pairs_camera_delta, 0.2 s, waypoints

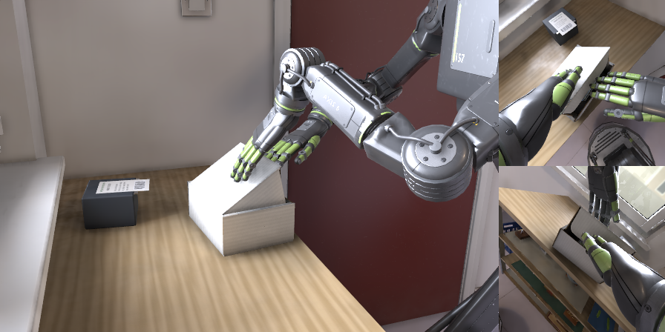R 121 27 1108, -7 99 10, -79 1 -62, 29, tips 55 104 74, 27 143 97, 5 152 104, -17 145 97, -39 123 85. L 73 -8 994, 39 73 56, 92 -32 -22, 30, tips 56 -104 74, 26 -144 97, 4 -154 101, -17 -145 98, -39 -123 85. Base. Camera 458, -1 -95 -31

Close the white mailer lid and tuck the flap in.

R: position x=+8 y=+11 z=+6 rotation rx=-0.1 ry=+0.2 rz=+0.0 grip=+1 thumb thumb_x=+0 thumb_y=+0 thumb_z=+0 index index_x=+0 index_y=+0 index_z=+0 middle middle_x=+1 middle_y=+1 middle_z=-1 ring ring_x=+0 ring_y=-1 ring_z=+0 little little_x=+0 little_y=+0 little_z=+0 | L: position x=+10 y=+19 z=+6 rotation rx=-8.5 ry=+1.7 rz=+5.5 grip=-2 thumb thumb_x=+0 thumb_y=+0 thumb_z=+0 index index_x=+1 index_y=+0 index_z=+0 middle middle_x=+1 middle_y=+4 middle_z=+5 ring ring_x=+0 ring_y=+1 ring_z=+0 little little_x=+0 little_y=+0 little_z=+1 | base forward=+0 left=+0 turn_left=+0.0
